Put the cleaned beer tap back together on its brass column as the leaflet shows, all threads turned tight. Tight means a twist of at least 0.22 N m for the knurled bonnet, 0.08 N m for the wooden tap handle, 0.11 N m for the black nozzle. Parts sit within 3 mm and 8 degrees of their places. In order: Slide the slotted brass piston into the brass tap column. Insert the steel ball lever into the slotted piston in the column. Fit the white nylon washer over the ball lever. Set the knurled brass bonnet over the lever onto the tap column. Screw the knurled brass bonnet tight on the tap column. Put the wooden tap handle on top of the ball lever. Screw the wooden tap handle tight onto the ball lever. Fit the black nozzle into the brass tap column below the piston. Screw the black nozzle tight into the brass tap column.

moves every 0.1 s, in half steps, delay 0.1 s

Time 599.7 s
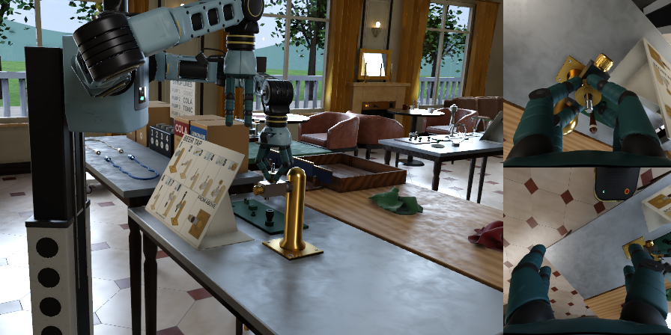C513 R493537512500600500497500600112t519434631i519566631m481566631r481434631e439504462 L517584583500600500411500546004t523506628i519486630m481493629r481512630e482518651

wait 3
Lt497495497i500520491m500514492r500481491
Lt497502499i500509496m500503497r500492496
Lt495514503i500497500m500490501r500505500
Lt495517503i500492501m500485502r500510501
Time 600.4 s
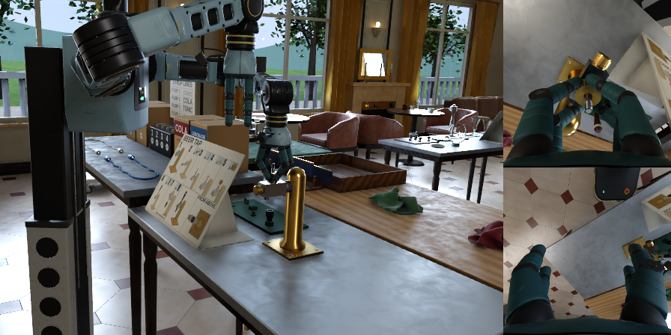C513 R493537512500600500497500600112t519434631i519566631m481566631r481434631e439504462 L517584583500600500412500548005t524506628i519485630m481492629r481513630e482518651

Lt495519503i500491501m500485502r500510501
Lt497514502i500492501m500487502r500509501
L499500502500500500500t499504501i500497501m500493501r500503501
Lt500499500m500499500
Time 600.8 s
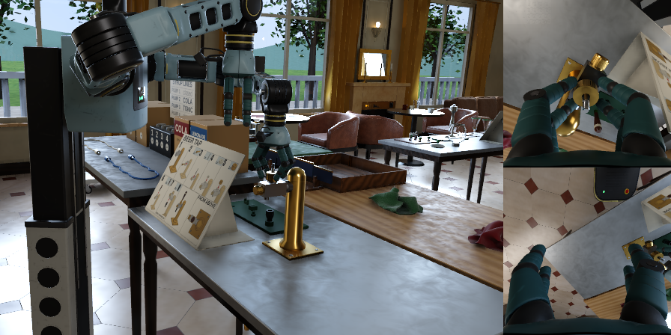C513 R492536512500600500497500600112t519434631i519566631m481566631r481434631e439504462 L516583583500600500413500549033t518526631i519477631m481476631r481523631e482518651

L500488500t500497500i500501500m500502500r500499500
L499466502
L497446503
L497434505
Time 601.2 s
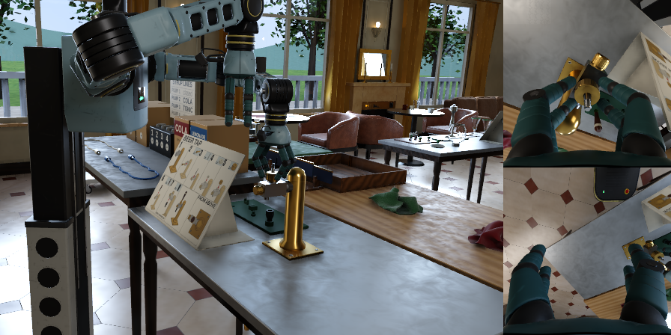C513 R493537512500600500497500600112t519434631i519566631m481566631r481434631e439504462 L516581583500600500413500549030t518523631i519477631m481477631r481523631e482516651

L502438516500490500500t500501500i500499500m500499500r500501500
L509448535500476500500
L519466563500454500500
L529482594500434500500i500499500
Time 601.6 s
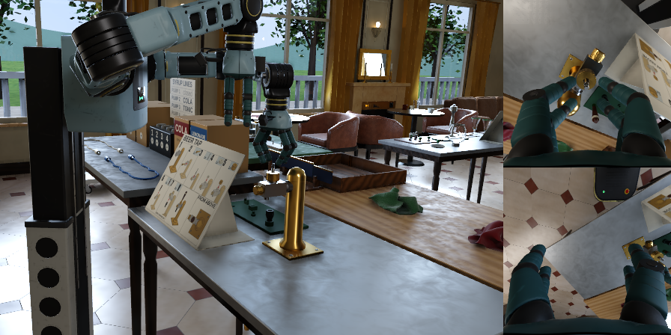C513 R493536512500600500497500600112t519434631i519566631m481566631r481434631e439504462 L518571587500600500408500539031t518524631i519477631m481476631r481524631e481512655

L535500615500418500500e482490573
L538514624500410500500e479498576
L537530623500406500500
L536546619500404500500
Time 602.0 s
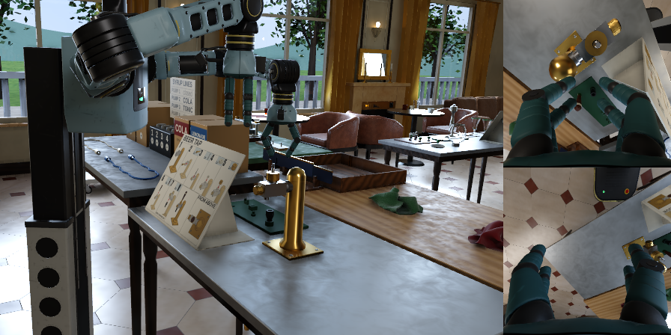C513 R493536512500600500497500600112t519434631i519566631m481566631r481434631e439505462 L524572606500600500400500491032t518524631i519476631m481476631r481524631e478512668

L535562613500404500500
L534574611502404501500
L534578609502404499500
L534580609502404499500
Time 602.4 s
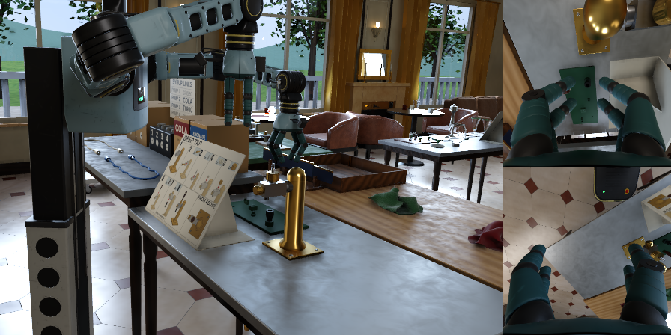C513 R493536512500600500497500600112t519434631i519566631m481566631r481434631e439505462 L529582622499600500416499446032t518524631i519476631m481476631r481524631e474517676

L531578606502408499500
L528576596499416498500
L520568575501436498500
L513560546501460498500
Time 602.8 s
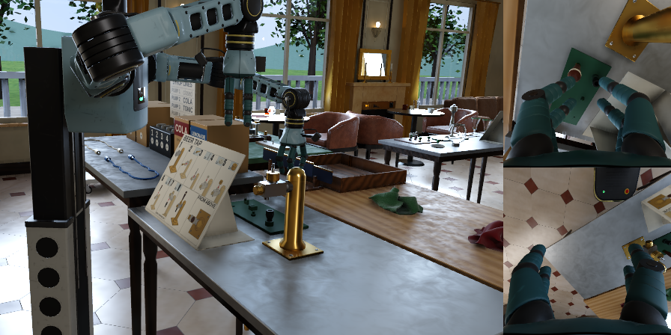C513 R493536512500600500497500600112t519434631i519566631m481566631r481434631e439505462 L534595639499600499454499411032t518524631i519476631m481476631r481524631e471522680

L504544522
L500528506
hold
L498504501
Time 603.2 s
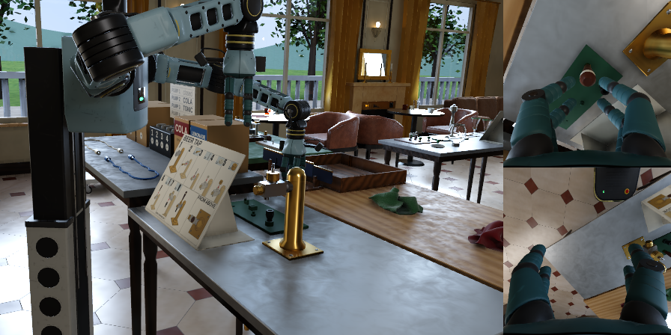C513 R493536512500600500497500600112t519434631i519566631m481566631r481434631e439505462 L536602643500600500465500406032t518524631i519476631m481476631r481524631e471525679

hold
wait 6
L498498499
hold
hold
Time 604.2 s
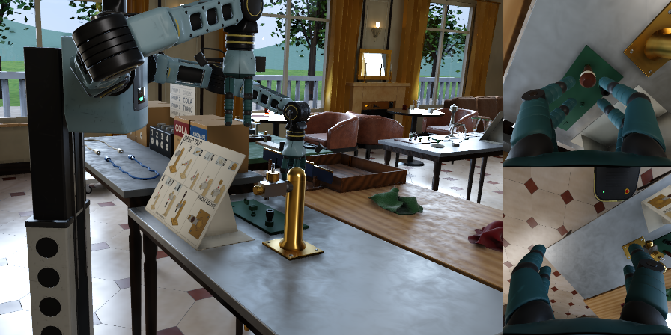C513 R493536512500600500497500600112t519434631i519566631m481566631r481434631e439505462 L536602643500600500465500406032t518524631i519476631m481476631r481524631e472525679

L498520501
L499542498498498501500
L499554498
L499550498
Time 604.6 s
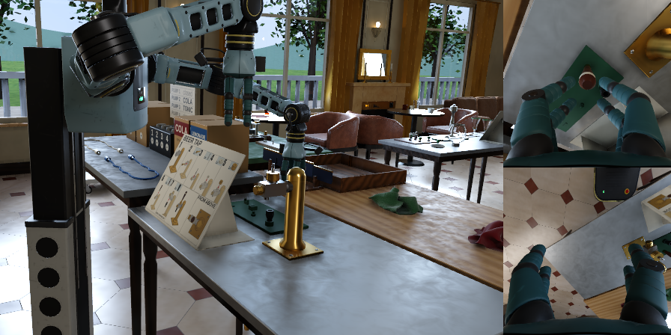C513 R493536512500600500497500600112t519434631i519566631m481566631r481434631e439505462 L536606643500600500465500406032t518524631i519476631m481476631r481524631e472528678

L498540501
L498530501
hold
hold
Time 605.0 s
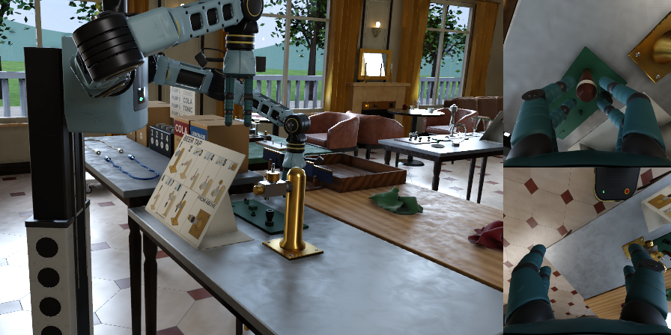C513 R493536512500600500497500600112t519434631i519566631m481566631r481434631e439505462 L536613642499600499466499406032t518524631i519476631m481476631r481524631e472531676

L496502501
hold
Lt500495500i500505500m500505500r500495500
hold
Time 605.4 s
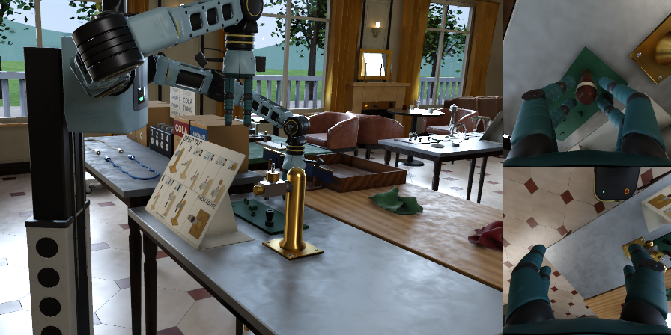C513 R493536512500600500497500600112t519434631i519566631m481566631r481434631e439505462 L536614642500600499466499406028t518522631i519478631m481478631r481522631e472531676

Lt500495500i500505500m500505500r500495500
Lt500495500i500505500m500505500r500495500
Lt500495500i500505500m500505500r500495500
Lt500495500i500505500m500505500r500495500
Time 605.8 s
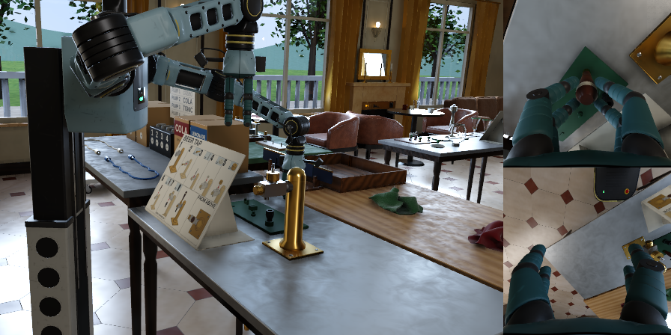C513 R493536512500600500497500600112t519434631i519566631m481566631r481434631e439505462 L536614642500600499466499406018t518516631i519483631m481483631r481517631e472531676

Lt500494500i500505500m500505500r500495500
Lt500495500i500505500m500505500r500495500
Lt500499500i500505500m500501500r500495500
Lt500498499i500503499m500503499r500497499
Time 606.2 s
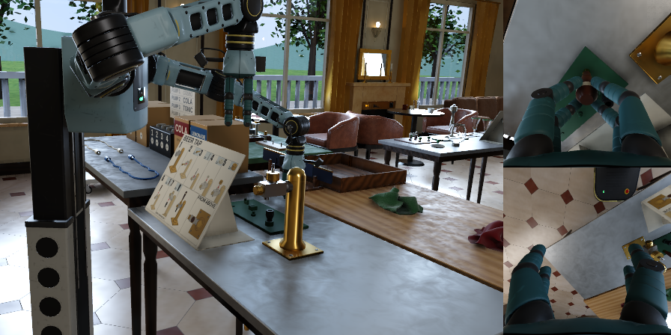C513 R493536512500600500497500600112t519434631i519566631m481566631r481434631e439505462 L536613642500600499466499406010t518513632i519487632m481485632r481513632e472531676

Lt500495497i500508496m500508496r500492496
Lt500492496i500511495m500512495r500489495
Lt500493497
L498498501i500509496
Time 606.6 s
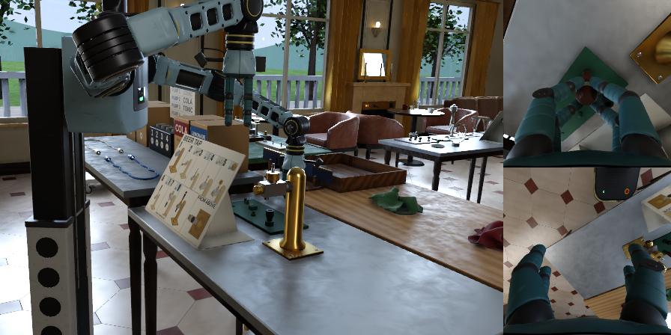C513 R493536512500600500497500600112t519434631i519566631m481566631r481434631e439505462 L536614642500600499466499406005t519510630i519489630m481488630r481512631e472531676

Lm500509497
hold
Lt500496499
hold
L498494501
L498476501
L496454499500496500500
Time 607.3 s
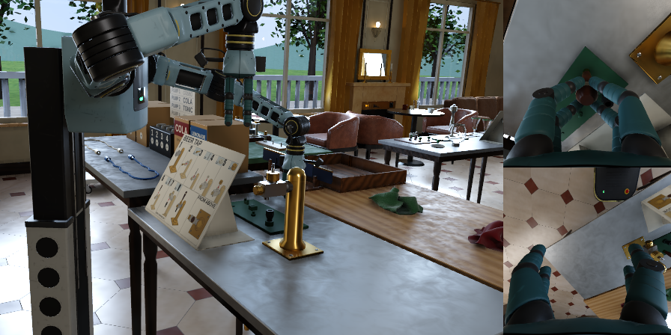C513 R493536512500600500497500600112t519434631i519566631m481566631r481434631e439505462 L536613642500600499466499406005t519510630i519489630m481488631r481512631e472530676

L493432489500486500500
L487414476500472500500e501456512
L481396462500454500500
L476380449500440500500
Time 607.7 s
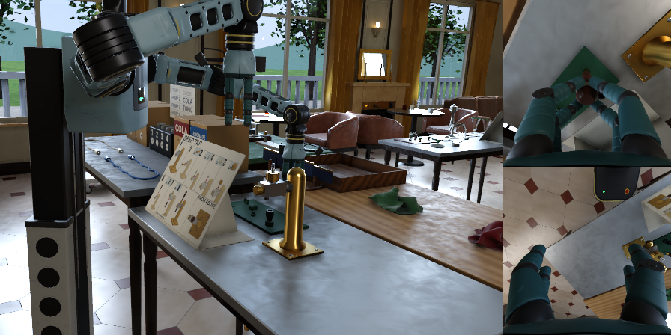C513 R493536512500600500497500600112t519434631i519566631m481566631r481434631e439505462 L535600639500600499478499402004t519510630i519489630m481488631r481512631e472524679

L470370436501430502500
L468370426501424502500
L464376414501424502500
L462384405501424502500
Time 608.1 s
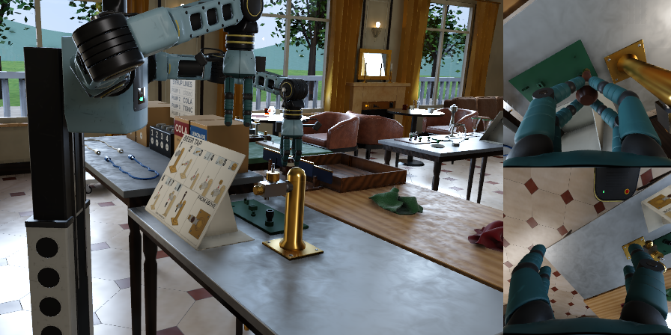C513 R493536512500600500497500600112t519434631i519566631m481566631r481434631e439505462 L530577626501600500524499403004t519510630i519489630m481488631r481512631e473515678

L457392396501424502500
L456396392501424502500
L455400388501424502500e521446432
L455400388500426500500
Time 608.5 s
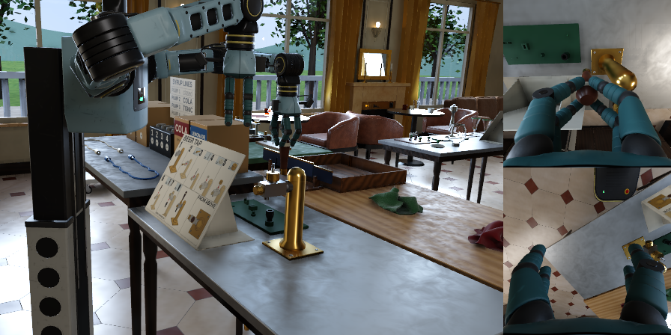C513 R493536512500600500497500600112t519434631i519566631m481566631r481434631e439505462 L524562610500600500558500419004t519510630i519489630m481488631r481512631e476507670

L455402386500426500500
L455410386500426500500
L460438384498426501500
L467472387498430501500i501507497m501509496r501490496
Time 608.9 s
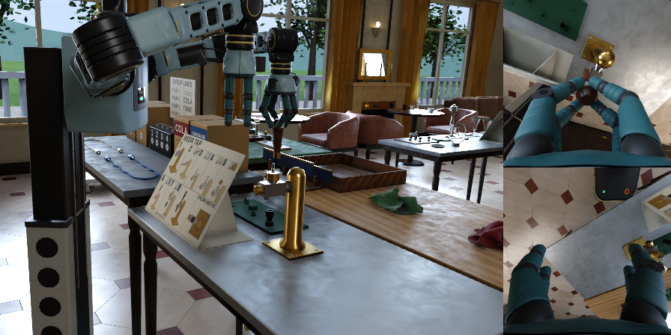C513 R493536512500600500497500600112t519434631i519566631m481566631r481434631e439504462 L517547588500600501589500454004t519510630i519489630m481488631r481512631e478498657

L475500407498444501500
L484512432498460501500
L490514463498478501500
L495508483498488501500
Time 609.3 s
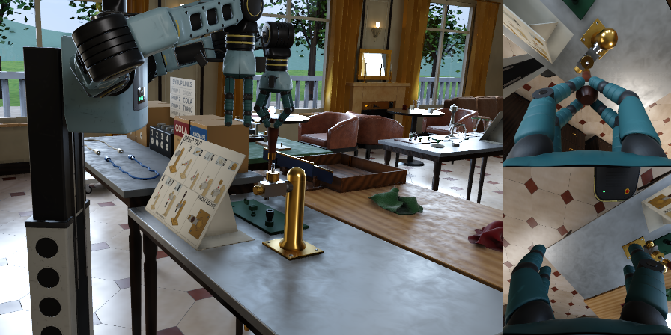C513 R493537512500600500497500600112t519434631i519566631m481566631r481434631e440504462 L515548577500600500597500475004t519510630i519489630m481488630r481512631e479498646

hold
hold
L496500501499500498500
hold
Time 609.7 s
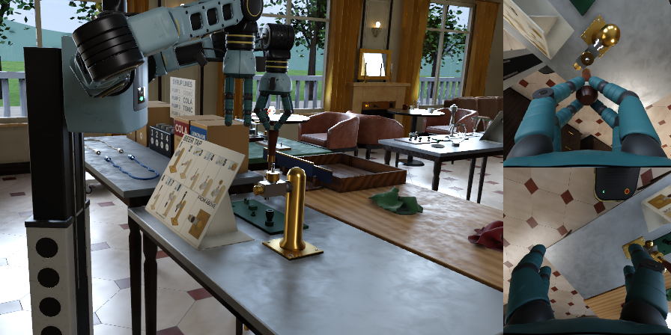C513 R493536512500600500497500600112t519434631i519566631m481566631r481434631e439504462 L515549576500600500597500477004t519510630i519489630m481488630r481512631e479498645

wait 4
L497498505
Lt499496498i501507497m501509496r501490495
Li501507497m501509496r501490495
Li501507497m501509496r501490495
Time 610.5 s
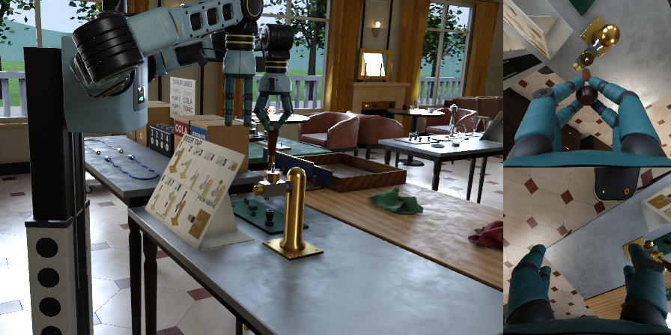C513 R493536512500600500497500600112t519434631i519566631m481566631r481434631e439504462 L515549577500600500597500477004t519510630i519489630m481488630r481511631e479498645

Li501507497m501509496r501490496
Li501507497m501509496r501491496
Li501507497m501510496r501491496
L497498505i501507497m501510496r501491496
L500500515i501507497m501509496r501490496
L503502526i501507497m501509496r501490496
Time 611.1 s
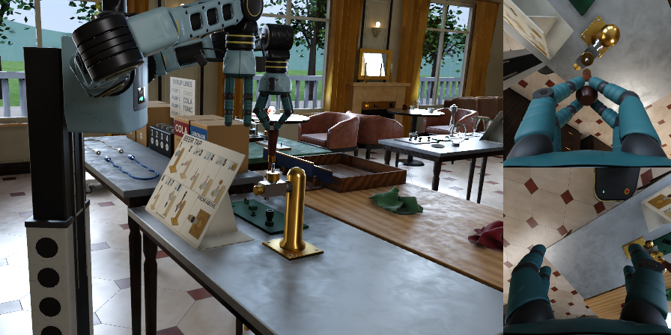C513 R493536512500600500497500600112t519434631i519566631m481566631r481434631e439504462 L515549577500600500597500477004t519510630i519489630m481488630r481512630e479498646

L505504534498500501500i501507497m501509496r501490496
L506504538i501507497m501509496r501490496
L503506528i501507497m501509496r501490496
L501508518498494501500i501507497m501509496r501490496
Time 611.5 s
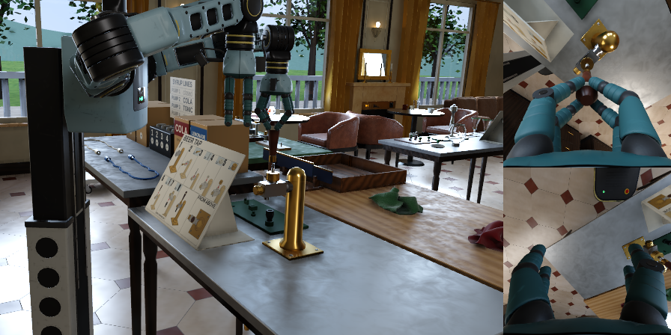C513 R493536512500600500497500600112t519434631i519566631m481566631r481434631e439504462 L516550582500600499597500477004t519510630i519489630m481488630r481512630e479499650

L500508508500466500500i502507497m501509496r501490496
L499508504500434500500t499496499i502507498m502509497r502490497
L499506502500410500500i502507498m502509497r502490497
L497504503500400500500i502507497m502509497r502490496
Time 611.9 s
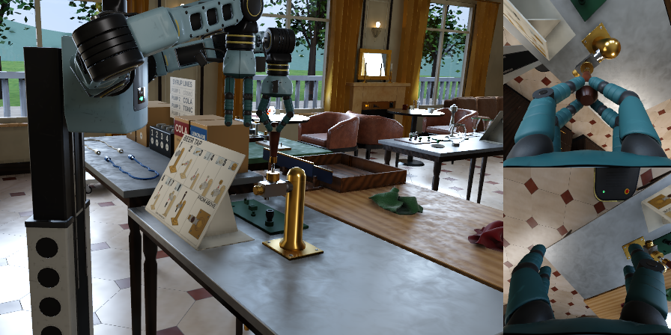C513 R493536512500600500497500600112t519434631i519566631m481566631r481434631e439504462 L516551583500600499600500498005t519510630i519489630m481488630r481511631e479499651

L495502503500396500500i502507497m502510496r502490496
L495502503500396500500i502507497m502510496r502490496
L495502503500396500500i502507497m502510496r502490496
L495502503500400500500i502507497m502510496r502490496e497486495
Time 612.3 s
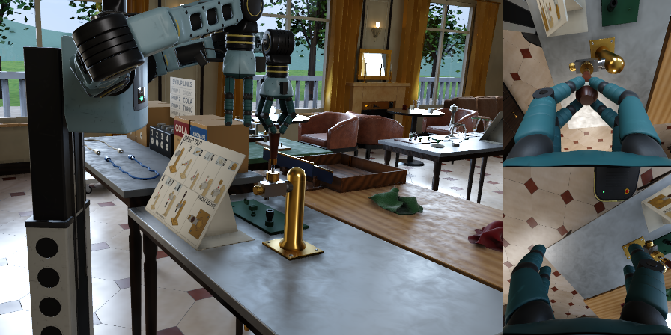C513 R493536512500600500497500600112t519434631i519566631m481566631r481434631e439504462 L516552583501600499584500554004t518510630i519489630m481487630r481511631e479497651

L497504503500416500500i502507497m502510496r502490496
L498504501500436500500i502507497m502510496r502490496
L498508501500462500500i502507497m502510496r502490495
L499508502i502507497m502510496r502490495
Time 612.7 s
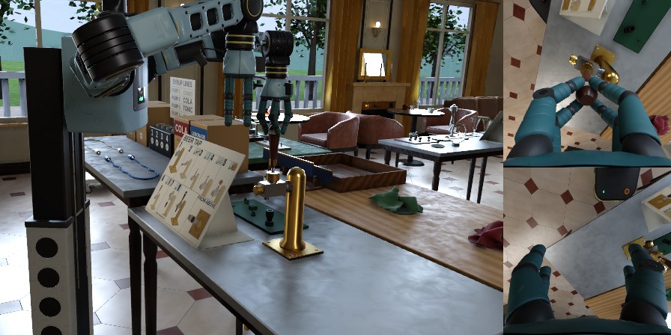C513 R493536512500600500497500600112t519434631i519566631m481566631r481434631e439504462 L516553583501600500551500586004t518510630i519489630m481487630r481511631e478496651

Li502507497m502510496r502490496
L497502503i502507497m502510496r502491496
Li502507497m502510496r502491496
Li502507497m502510496r502491496
Li502507497m502510496r502491496
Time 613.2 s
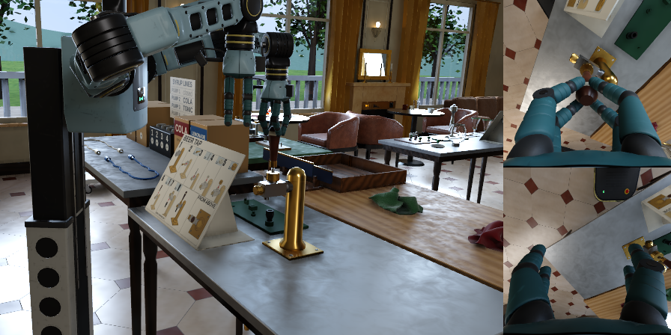C513 R493536512500600500497500600112t519434631i519566631m481566631r481434631e439504462 L516554583501600500547499588004t518510630i519489630m481488630r481511630e478496651

Li502507497m502510496r502491496
L499502502498524501500i502507497m502510496r502491496
L499502502498570501500i502507497m502510496r502491496
L499502502498610501500i502507497m502510496r502490496
L499502502500636500500i502507497m502510496r502490496
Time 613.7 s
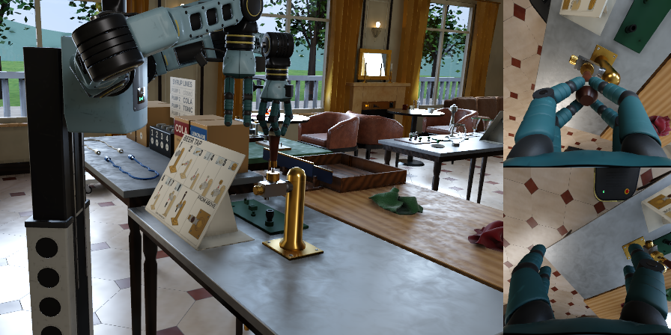C513 R493536512500600500497500600112t519434631i519566631m481566631r481434631e440504462 L516554583501600499570500571004t518510630i519489630m481488630r481511630e479497651

L499502504500644500500i502507497m502510496r502490496
L499502502499648498500i502507497m502510496r502491496
L499502502499648498500i502507497m502510496r502491496
L499502502499648498500i502507497m502510496r502491496
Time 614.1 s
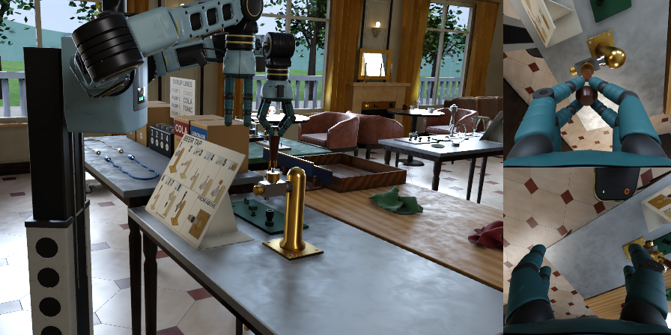C513 R493536512500600500497500600112t519434631i519566631m481566631r481434631e439505462 L516554583500600499600500497004t518510630i519489630m481488630r481511630e480500652

L499502502500648500500i502507497m502510496r502490496
L498502501500648500500i502507497m502510496r502491496
L498502501500648500500i502507497m502510496r502491496
L498502501500648500500i502507497m502510496r502491496
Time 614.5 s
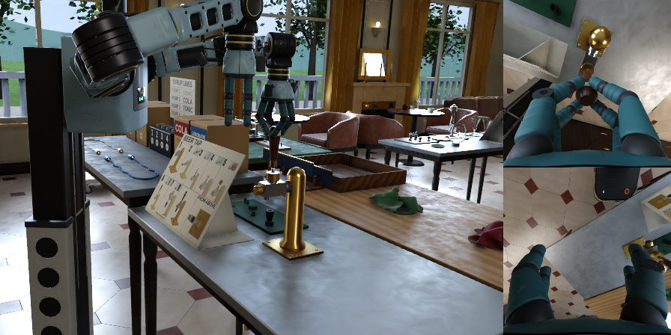C513 R493536512500600500497500600112t519434631i519566631m481566631r481434631e439504462 L516554583499600499565500424004t518510630i519489630m481488630r481511630e480503651

L498502501500648500500i502507497m502510496r502491496
L498502501498648501500i502507497m502510496r502491496
L496502501498648501500i502507497m502510496r502491496
L496502501498648501500i502507497m502510496r502491496
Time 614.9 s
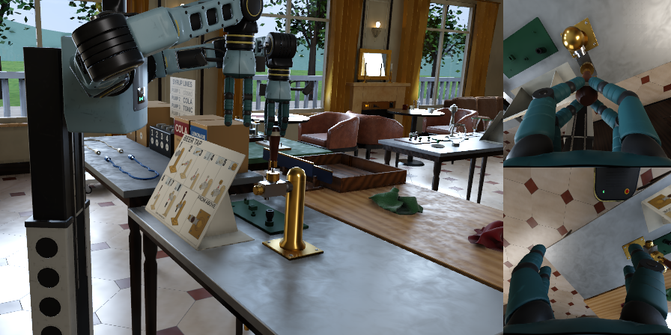C513 R493536512500600500497500600112t519434631i519566631m481566631r481434631e439504462 L516554583498600500488500401004t518509630i519489630m481488630r481512630e481505650

L496502501500648500500i502507497m502510496r502491496e501506496
L496502501500648500500i502507497m502510496r502491496
L496502501500648500500i502507497m502510496r502491496
L496502501500648500500i502507497m502510496r502491496
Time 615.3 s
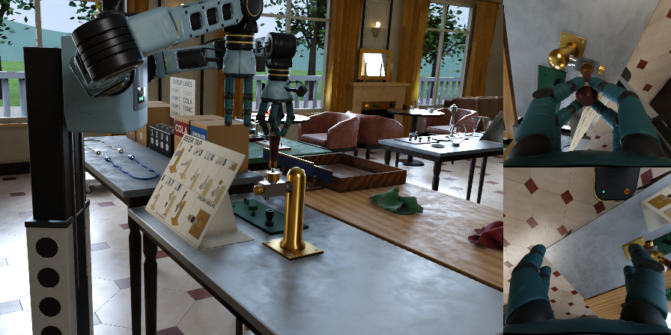C513 R493536512500600500497500600112t519434631i519566631m481566631r481434631e439504462 L516554583499600501419500442004t518510630i519489630m481488630r481512630e481505650

L497502503500648500500i502507497m502510496r502491496
L497502503500648500500i502507497m502510496r502491496
L497502503500648500500i502506497m502510496r502491496
L497502503500648500500i502506498m502510496r502491497
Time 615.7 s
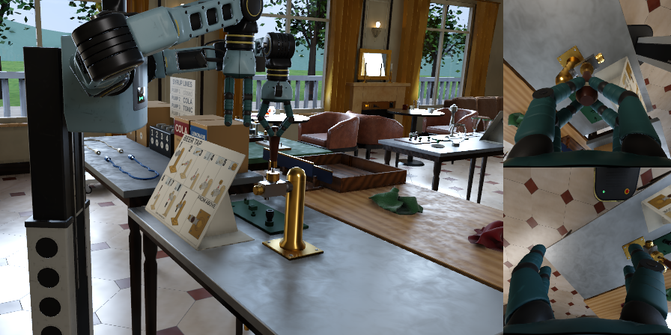C513 R493536512500600500497500600112t519434631i519566631m481566631r481434631e439504462 L516554583500600501402500521004t518510630i519489630m481488630r481512630e481507650

L497502503500634500500t500498499i501503499m501505498r501495498
L497502503500610500500t500501500i500501500m500499500r500501500
L497502503500576500500t500502500i500498500m500498500r500502500
L497502503500542500500t500504500i500496500m500496500r500504500
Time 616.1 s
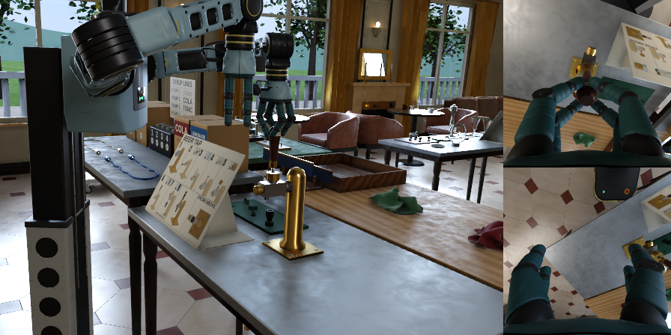C513 R493536512500600500497500600112t519434631i519566631m481566631r481434631e439504462 L516554583501600501436500576006t519511630i519489630m481487630r481513630e481508651

Lt500510500i500491500m500491500r500508500
Lt500511501i500490501m500490501r500510501
Lr500507501
Lt500503501i500497501m500498501r500502501
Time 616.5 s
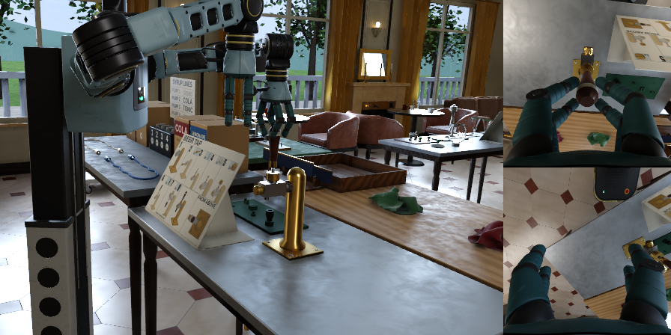C513 R493536512500600500497500600112t519434631i519566631m481566631r481434631e439504462 L516554583501600501442500581026t519521631i519480631m481478631r481522631e481508651

L499498502500492500500m500501500r500499500
L499498502498452501500t500499500
L501498502499406502500
L499500502498368501500
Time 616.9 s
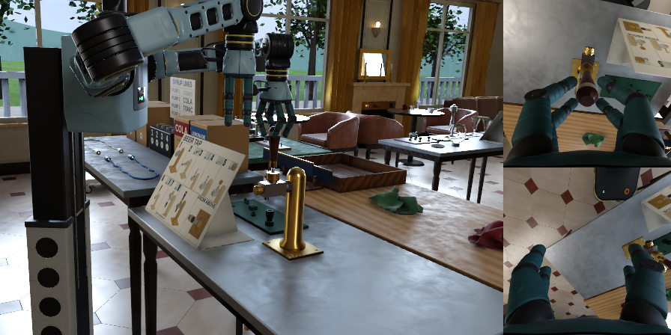C513 R493536512500600500497500600112t519434631i519566631m481566631r481434631e439504462 L516554583500600501426500567026t519521631i519479631m481478631r481521631e481508651

L499500502498354501500
L497500503500348500500e497488503
L497498503500348500500
L497498503500346500500
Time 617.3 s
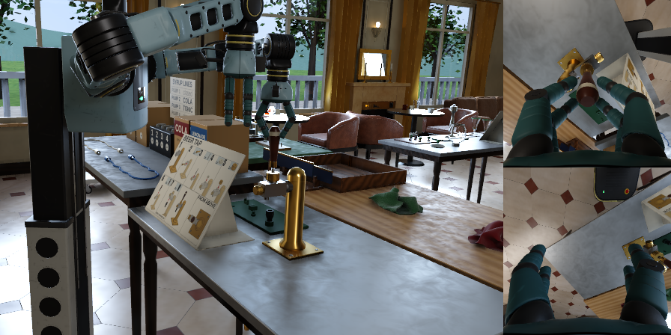C513 R493536512500600500497500600112t519434631i519566631m481566631r481434631e439504462 L516554583500600500401500489026t519521631i519479631m481479631r481521631e481506651

L497498503500346500500
L499498502499346498500
L499498502499346498500
L497500503500348500500
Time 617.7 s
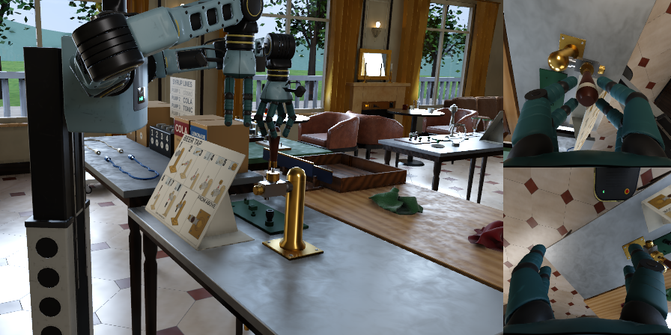C513 R493536512500600500497500600112t519434631i519566631m481566631r481434631e439504462 L516554583500600500445500416026t519521631i519479631m481479631r481521631e481505651

L497500503500348500500
L497500503500348500500
L499498502500346500500
L497498503500346500500
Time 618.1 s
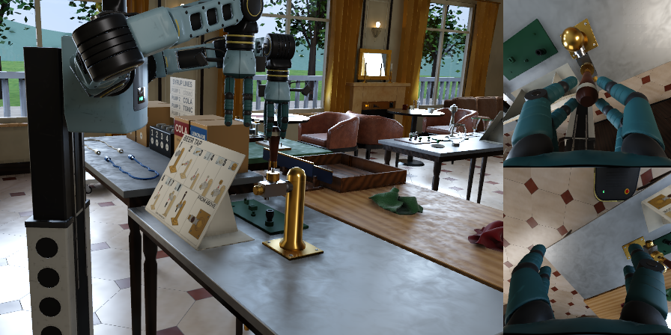C513 R493536512500600500497500600112t519434631i519566631m481566631r481434631e439504462 L516554583500600500539500408026t519521631i519479631m481479631r481521631e480504651

L497498503500346500500
L497500503500348500500e497484497
L496500501500348500500
L498498501500346500500
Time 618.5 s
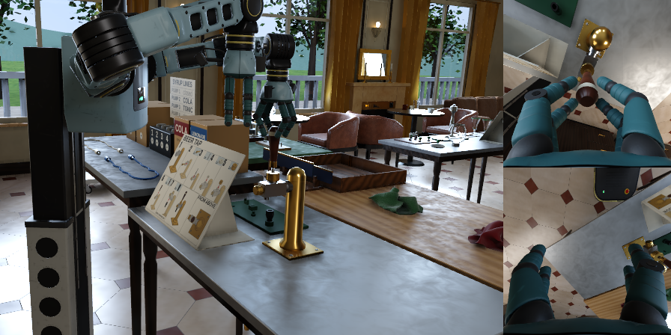C513 R493536512500600500497500600112t519434631i519566631m481566631r481434631e439504462 L516555583500600500596500471026t519521631i519479631m481479631r481521631e480501651

L496498501501346502500
L499498502500346500500
L499498502500352500500t500495500i500506500m500505500r500495500
L499498502500374500500
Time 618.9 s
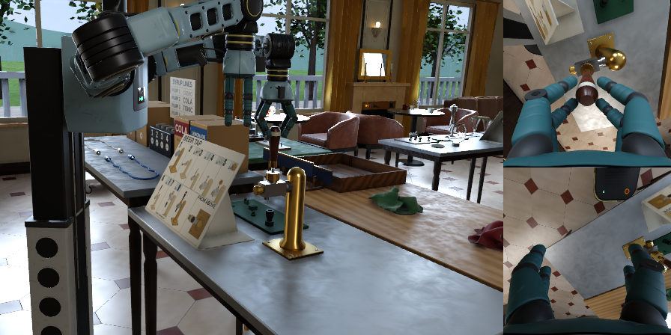C513 R493536512500600500497500600112t519434631i519566631m481566631r481434631e439504462 L516554583500600500589500545024t519520631i519480631m481479631r481520631e479499651

L497498503500402500500t500495500i500506500r500495500
L497500503500440500500t500495500i500506500m500505500r500495500
Lt500495500i500506500m500504500r500495500
Lt500495500i500506500m500504500r500495500
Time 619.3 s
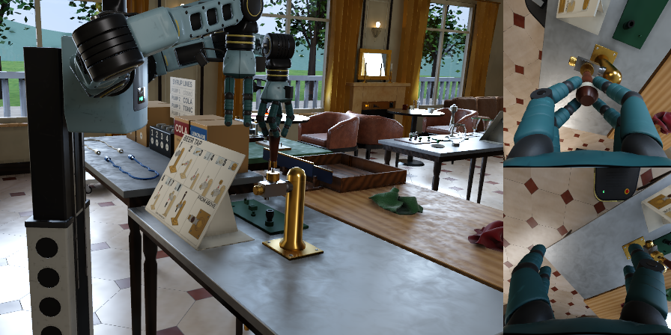C513 R493536512500600500497500600112t519434631i519566631m481566631r481434631e439504462 L516554583500600500561500579010t519513631i519487632m481485631r481514631e479498650

Lt500499500i500501499m500505500r500499500
Lt500498499i500504498m500503499r500497499
Lt500495498i500509496m500507497r500492497
L499498502500526500500
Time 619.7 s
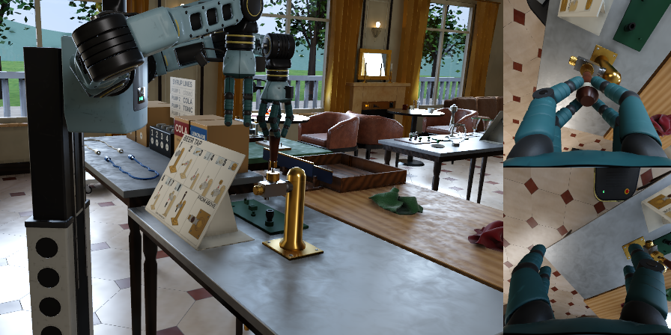C513 R493536512500600500497500600112t519434631i519566631m481566631r481434631e439504462 L516554583500600500561500579007t519512631i519489631m481487631r481513631e479498650

L497498503500572500500
L497498503500616500500t500496498i500508497m500506498r500492497
L497498503500642500500m500507498
L497498503500650500500t499495498i500509496m500508497r500491496
